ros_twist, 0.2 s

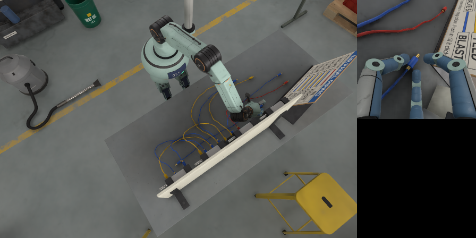R 607 270 874, -2 81 -59, 87 31 39, 29, tips 0 -22 146, 20 11 146, -19 11 147. Base. Camera 837 -365 2083, -35 14 -93, 55 83 -8

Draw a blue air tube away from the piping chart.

twist: {linear: {x: 0.003, y: 0.013, z: -0.055}, angular: {x: 0.00, y: 0.00, z: 0.00}}
gripper: {position: 0.022}
thumb: {thumb_x: 0.000, thumb_y: 0.031, thumb_z: 0.001}
index: {index_x: -0.020, index_y: -0.009, index_z: 0.006}
middle: {middle_x: 0.024, middle_y: -0.013, middle_z: 0.002}
cmd_vel: {linear: {x: 0.000, y: 0.000}, angular: {z: 0.00}}
